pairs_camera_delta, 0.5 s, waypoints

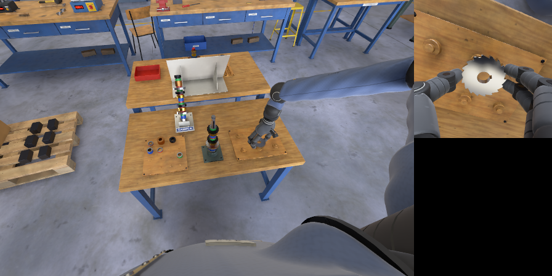R 316 21 1058, -1 60 80, -91 33 -26, 70, tips 0 -47 176, 15 46 178, -15 46 178. Base. Head -11 52. Camera 929, -1 -61 -79

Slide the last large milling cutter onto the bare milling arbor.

position x=-110 y=-102 z=-134 rotation rx=+0.0 ry=-16.3 rz=-21.5 grip=-15 thumb thumb_x=+0 thumb_y=+19 thumb_z=-4 index index_x=+0 index_y=-14 index_z=-2 middle middle_x=+0 middle_y=-15 middle_z=-2 | base forward=+0 left=+0 turn_left=+0.0
